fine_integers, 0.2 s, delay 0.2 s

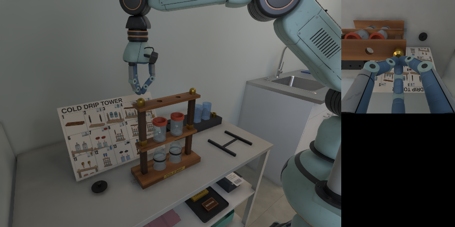R 428 453 379, 0 0 -100, 49 87 0, 0, tips 0 -6 147, 7 4 147, -6 4 148. Base. Camera -106 705 568, 74 -52 -42, -57 -82 3
42840,45281,37949,7915,30382,-37,0,0,-627,14682,736,428,14666,-579,449,14758,0,0,0

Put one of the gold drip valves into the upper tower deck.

44156,41724,40927,7905,30336,7,0,0,-130,14413,260,162,14389,51,57,14379,-2,-13,0
